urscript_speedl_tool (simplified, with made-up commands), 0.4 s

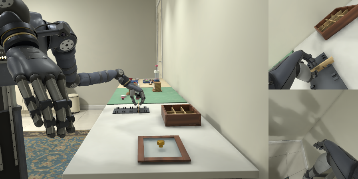R -153 110 389, 0 100 0, 71 0 -70, 96, tips 15 -12 123, 21 106 124, 4 106 125, -13 107 122, -28 104 102. L 15 303 1410, 7 100 0, -100 7 1, 16, tips 15 -31 124, 24 -62 125, 6 -63 125, -10 -40 66, -21 -39 60. Base. Camera 354, 0 15 99, 100 3 0

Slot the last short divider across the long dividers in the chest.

right: speedl(in_tool([0.000, 0.000, 0.000, 0.00, 0.00, 0.00]), a=5)
right: rq_move(0)
right: set_thumb([0.000, 0.000, 0.000])
right: set_index([0.000, 0.000, 0.000])
right: set_middle([0.000, 0.000, 0.000])
right: set_ring([0.000, 0.000, 0.000])
right: set_little([0.000, 0.000, 0.000])
left: speedl(in_tool([0.000, 0.003, 0.041, -0.02, 0.02, 0.02]), a=5)
left: rq_move(255)
left: set_thumb([0.002, -0.031, -0.008])
left: set_index([-0.004, 0.020, -0.004])
left: set_middle([0.000, 0.019, -0.005])
left: set_ring([0.000, 0.000, -0.010])
left: set_little([-0.001, 0.001, -0.007])
set_base([0.000, 0.000, 0.000])
